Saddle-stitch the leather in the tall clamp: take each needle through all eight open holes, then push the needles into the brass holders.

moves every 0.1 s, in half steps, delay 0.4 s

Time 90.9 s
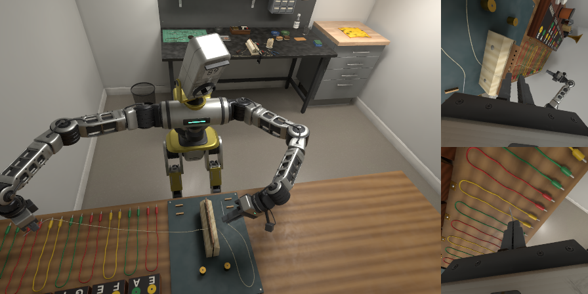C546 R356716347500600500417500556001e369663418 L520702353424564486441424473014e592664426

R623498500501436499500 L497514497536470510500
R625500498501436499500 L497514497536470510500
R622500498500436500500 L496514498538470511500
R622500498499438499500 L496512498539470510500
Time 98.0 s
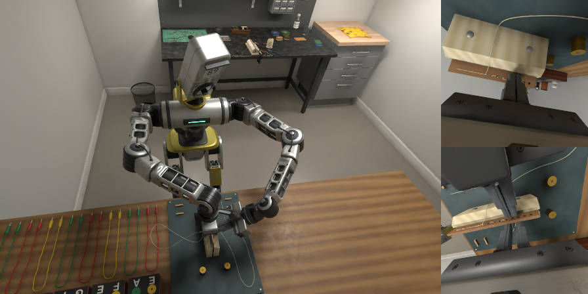C546 R505716348500600500518500402011e443658385 L512716350419557486518501402001e586665421

R500500500510500455500 L511500503
R501502501509500451500 L510500502
R503500500509500451500 L511500500
R503500500510500452500 L513500502
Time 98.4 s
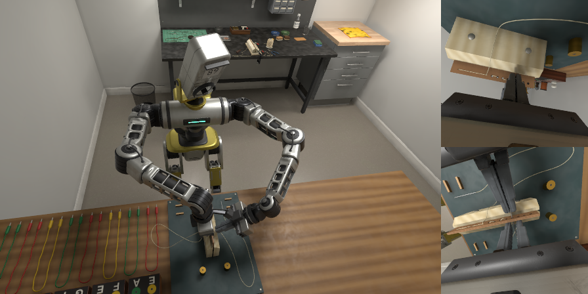C546 R505716348515599503519500402011e435659384 L514716350419557485518500402001e587665421

R501500499510500455500 L511500503
R500500500508500462500 L511500503
R501498501505500470500 L510500502
R501498501503500480500 L508500500
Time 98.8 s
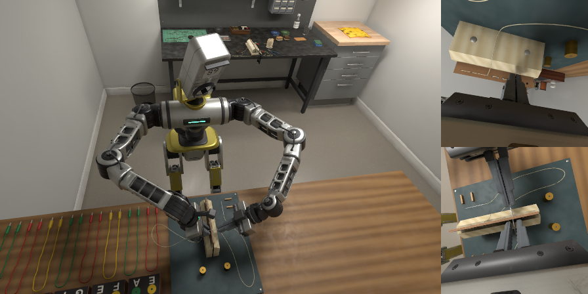C546 R506716348549587509519500402011e419668384 L516716350419557485518500402001e588665422

R500500500502500487500 L506500500
hold
hold
R500500500500500500489
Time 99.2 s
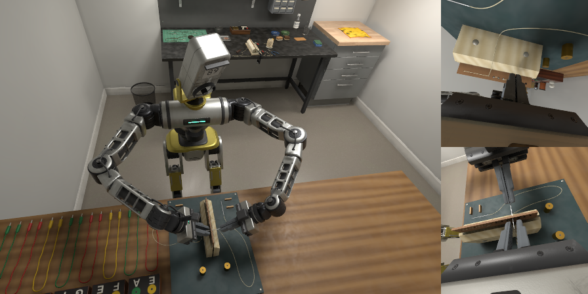C546 R506716348572569513518500402011e410678386 L519716351419557485518500402001e590665424

hold
hold
hold
hold
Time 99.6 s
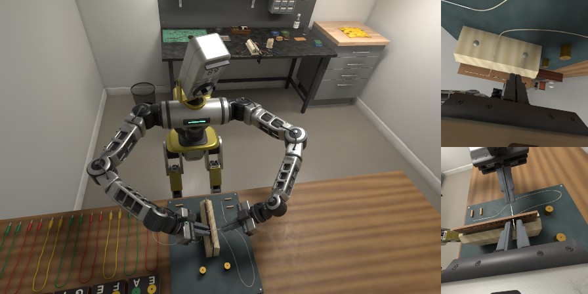C546 R506716348575564514518500402011e409681386 L520716351419557485518500402001e590665424

L500500500500500500510
hold
hold
hold
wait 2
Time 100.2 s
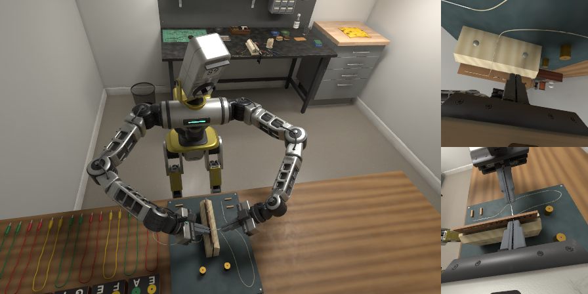C546 R506716348575564514518500402001e408681386 L520716351419557485518500402002e590665424

hold
L500500500500500497500e496488498
L499500501502500490500
L494500500503500480500
L493502498505500473500
L490502498507500463500
L487500498509500454500
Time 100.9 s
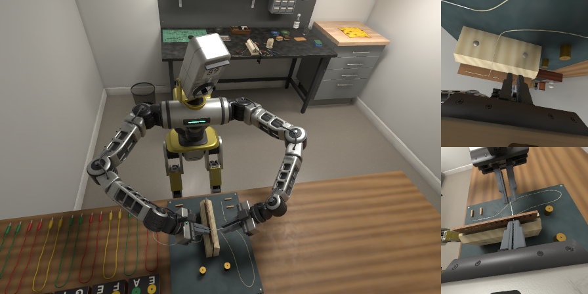C546 R506716348575564514518500402001e408681386 L520716351420558485518500402010e590664424

L487498498509500448500
L489500497510500447500e420456473
L489500497510500447500e422478472
L486500497509500448500e420490473
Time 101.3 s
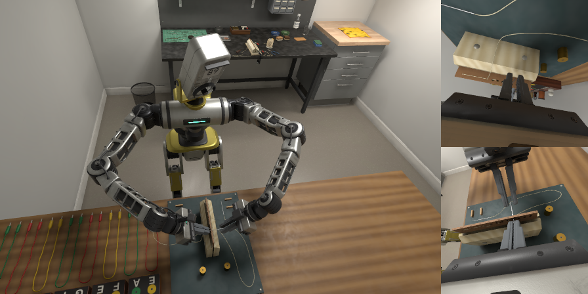C546 R506716348575564514518500402001e409681386 L518716351433573488518500402010e583655421

L487500498509500454500e420496476
L490500498508500462500e430504481
L493500498505500473500e451508486
L494500500503500483500
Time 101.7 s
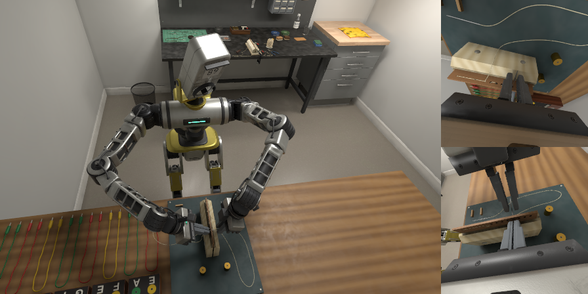C546 R506716348575564514518500402001e409681386 L516716350467594494518500402010e566645415

L497500500502500490500
hold
hold
hold
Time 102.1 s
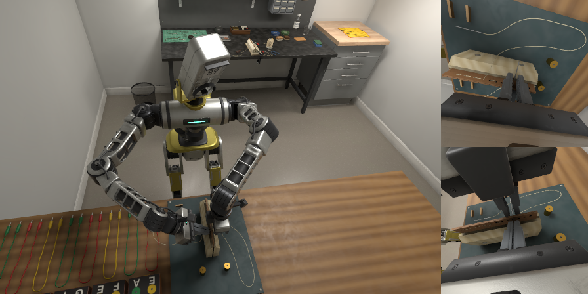C546 R506716348575564514518500402001e409681386 L513716350496600499518500402010e551645411

hold
L500500500500500500489
hold
hold
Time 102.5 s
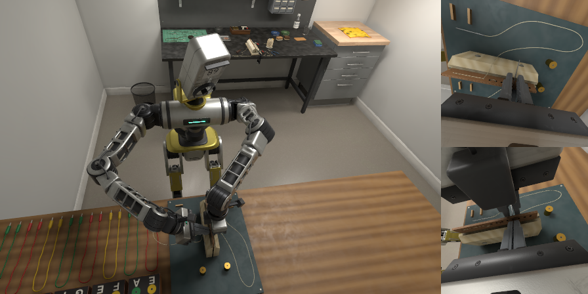C546 R506716348575564514518500402001e409681386 L513716350500600500518500402010e549645410

hold
hold
hold
R500500500500500500513
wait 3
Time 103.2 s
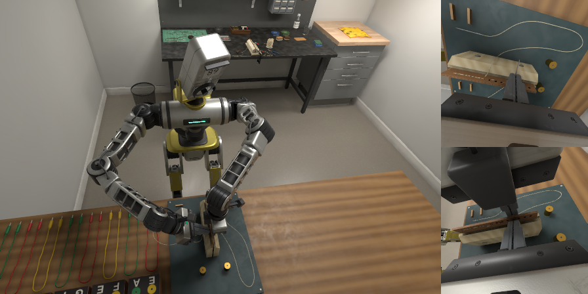C546 R506716348575564514519500402001e409681386 L513716350500600500518500402001e549645410

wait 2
L503500500
L514500503
L530500505
R499496499 L548500507
R493492498 L565500513
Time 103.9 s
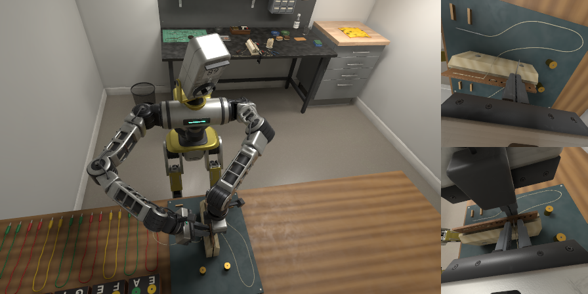C546 R506716348575564514518500402014e409681386 L513716350500600500518500402001e549645410

R487486498 L580500521500504500500e579500522
R484484498503502500500 L593500528500508500500e591504530
R486484497508506503500 L605500536500512500500
R489486497515512505500 L612500540500516500500
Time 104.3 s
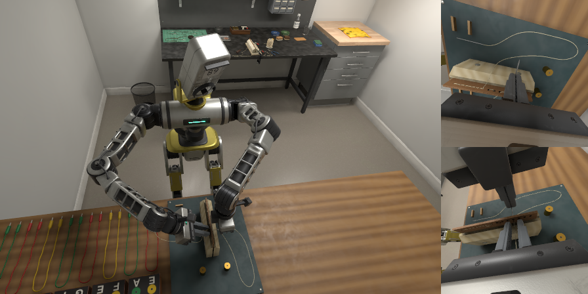C546 R506715348575564514519500402014e408681386 L521716351500600500518500402001e554644412

R492488497523520504500 L616500545500516500500e594512557
R494490497530526505500 L616500545500516500500
R497490497532528505500 L618500543501516499500
R496490498534528507500 L616500545501516499500e572528564
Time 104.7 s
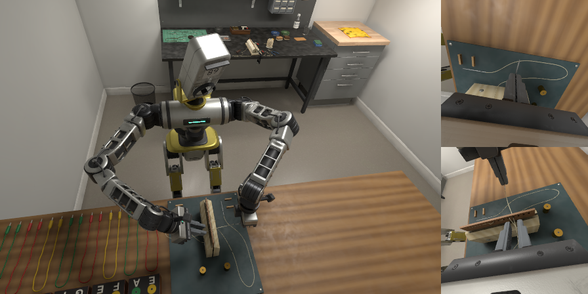C546 R502712348575565514515504401014e407679387 L542716358500600500511500401001e572643419

R494490497534528507500 L616500545501516499500
R497488497534528507500 L618500543500516500500
R496488498532528508500e499480499 L616498542500516500500
R496490498532528505500e497480500 L616500545501516499500e523508530
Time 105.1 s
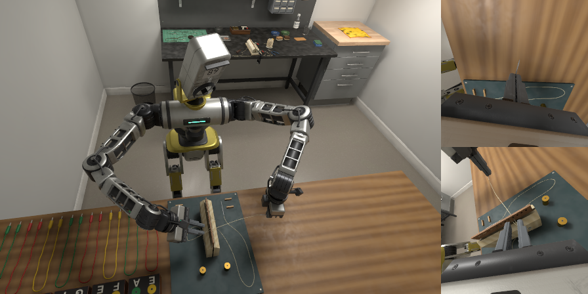C546 R501710347575564514495527404014e406677387 L568716368500600500498500400001e591646432

R496490498532528505500 L616502545501516499500e532534555
R494490497534528507500 L616498545500516500500
R496486498534528507500 L620500546500516500500
R496490498534528507500 L616500542500518500500
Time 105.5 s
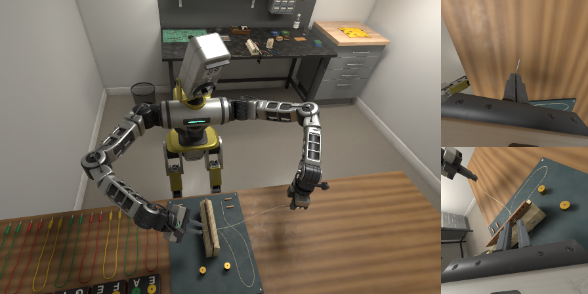C546 R500707347575564514474549417014e405673387 L594716377500600500486500401001e604652447

R494490497532528508500 L616500542499516499500
R496488498531528507500 L615500543499516499500
R496488498532528505500 L612500543501516499500
R494492497532526505500 L604500537501516499500
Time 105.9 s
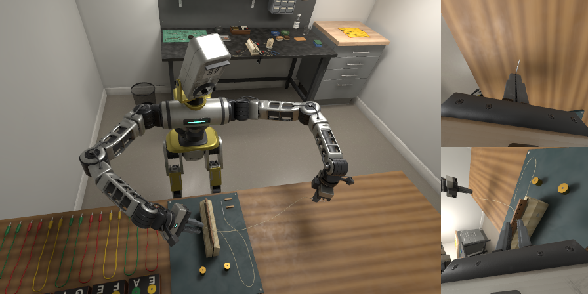C546 R499704346575564514453568443014e405669387 L623716388499600500472500404001e611659459

R496492496527522505500 L583500529
R499492499521518505500 L562500522499506499500
R499496499514512503500 L543500514
R499498499507506502500 L528500509
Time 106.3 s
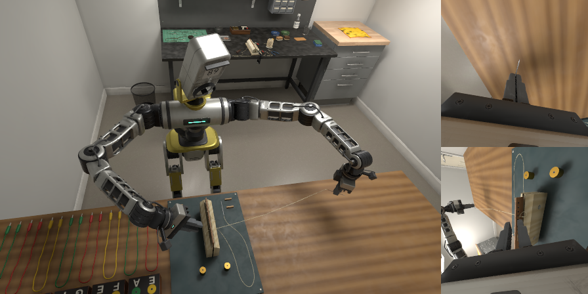C546 R498702346575564514441576473014e405666388 L648716398499600500461500408001e611662459

hold
L504500502
R501500501500500500500
hold
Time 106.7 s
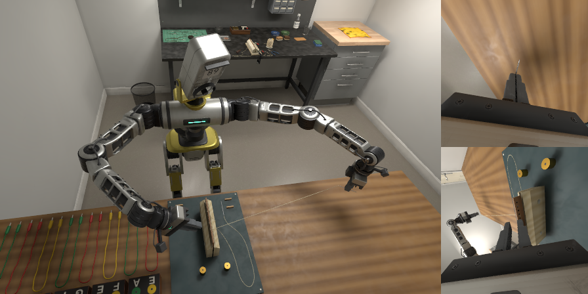C546 R498701345575564514437577487014e405665388 L658716401500600499459499409001e611663456

R500500500
R500500500500502500500 L499500499501502499500
R500502500506506500500 L487500495501508499500
R500504500513510502500 L472500488500518500500
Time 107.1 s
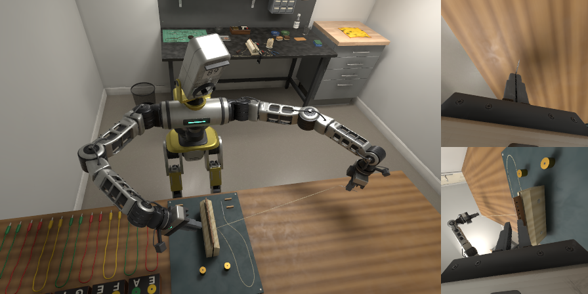C546 R498701345575564514437577488014e405665388 L659716402500600500459500409001e610663455

R501508499521516502500 L451500480500530500500e505486520
R504510499528524504500 L427498469500542500500
R504514499535530505500 L402498460500556500500
R506514500539532504500 L388500454499564501500
R504514499542534504500 L383500451500568503500
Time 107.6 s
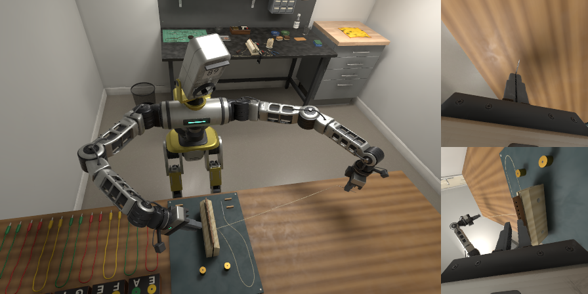C546 R498701345576564514436577494014e405665388 L656716400500600500453500412001e611662457

R504516499542534504500 L380498451501570501500
R504514499541532506500 L380498451500570500500
R506516500542532507500 L380500451499568501500e483484458
R506514500544532506500 L380500451500568503500
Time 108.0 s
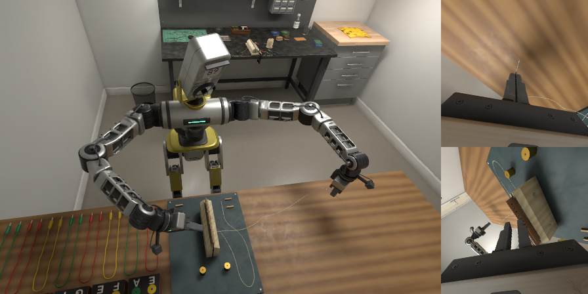C546 R499704345577562514436572527014e405665388 L636716392501600500422500437001e611660460

R504514499542532504500 L381498450501570501500
R503514497541532506500 L381500450500570500500
R504514499542532507500 L381500452499568501500
R506514500544532506500 L381498452499568501500
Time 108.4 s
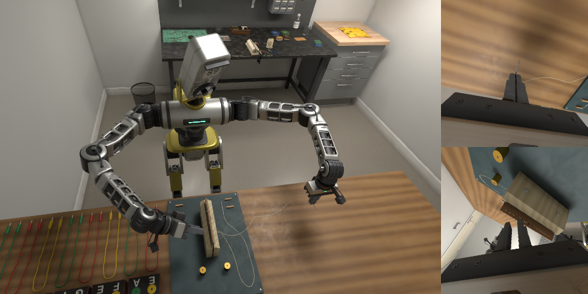C546 R500707345578561515445555564014e406665387 L609716381500600500401500486001e609658454

R506514500539530504500 L381498450499570501500e446490430
R508516500534524504500 L381500450500570500500e437490430
R513514502524516502500 L381500452500568500500
R518514502513510502500 L383500451499568501500
